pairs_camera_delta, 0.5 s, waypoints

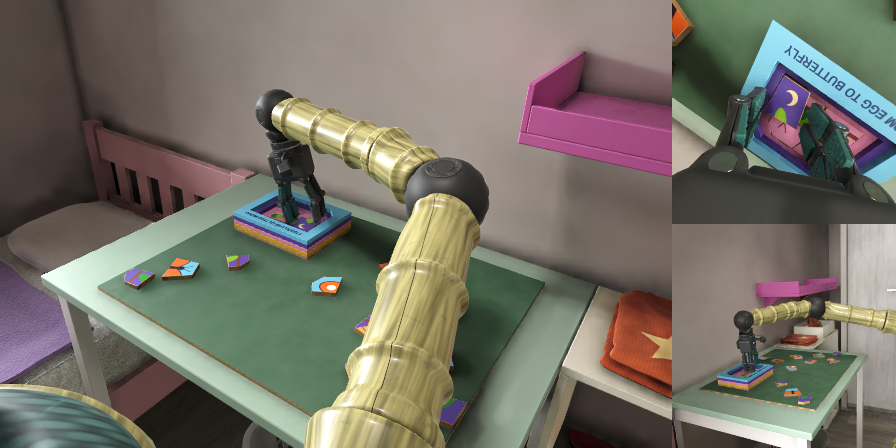R -69 -26 1173, 22 89 39, -91 5 41, 56. Camera 619, 2 -87 -49

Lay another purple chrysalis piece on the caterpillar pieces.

position x=-2 y=-41 z=+18 rotation rx=+5.1 ry=-2.1 rz=+14.3 grip=+9
